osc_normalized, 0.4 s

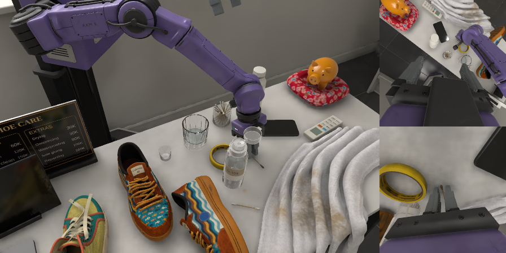R 671 -198 15, 21 -16 -96, 63 78 0, 16. L 518 28 355, 44 -24 -87, -29 -95 12, 94. Camera 676 -818 721, -22 67 -71, 95 30 0

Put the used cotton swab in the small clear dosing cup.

[-0.001, 0.006, -0.006, 0.000, 0.000, 0.000, 1.00, 0.000, 0.000, 0.000, 0.000, 0.000, 0.000, -1.00]
